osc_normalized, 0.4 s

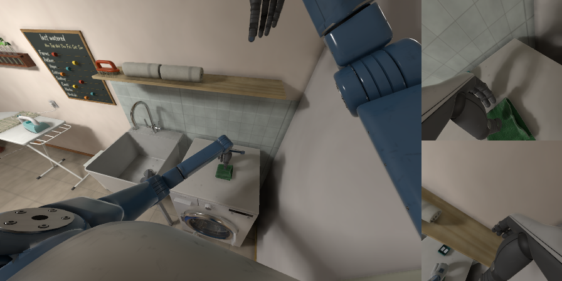R 828 101 816, 0 0 -100, 100 0 0, 136, tips 21 -16 175, 30 148 177, 6 149 178, -18 150 173, -40 147 146. L 799 151 48, -21 -1 -98, -97 -12 21, 42, tips 21 -35 177, 30 -98 178, 6 -98 178, -18 -99 173, -40 -102 155. Camera 140 31 870, 70 26 -67, 34 -94 0

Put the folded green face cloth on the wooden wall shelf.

[0.000, 0.000, 0.000, 0.000, 0.000, 0.000, -1.00, 0.000, 0.000, 0.000, 0.000, 0.000, 0.000, 0.000, 0.000, 0.000, 0.000, 0.000, 0.000, 0.000, 0.000, 0.000, -0.001, -0.001, -0.062, 0.000, 0.000, 0.000, 0.38, 0.000, 0.000, 0.000, 0.000, 0.000, 0.000, 0.000, 0.000, 0.000, 0.000, 0.000, 0.000, 0.000, 0.000, 0.000]
